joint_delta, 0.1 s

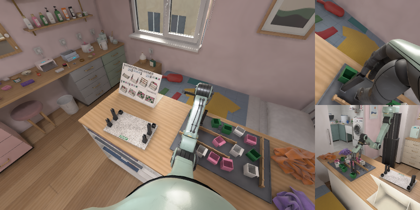R joints 2 33 97 -4 -94 6, 743 -18 218, -1 0 -100, 99 -16 -1, 30, tips 19 31 149, 31 81 150, 8 81 150, -13 48 80. Torso joints 713. Base. Camera 105 28 844, 64 24 -73, 35 -94 0

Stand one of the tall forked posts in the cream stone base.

R545519461519525474499t500499500i500500500m500500500r500500500
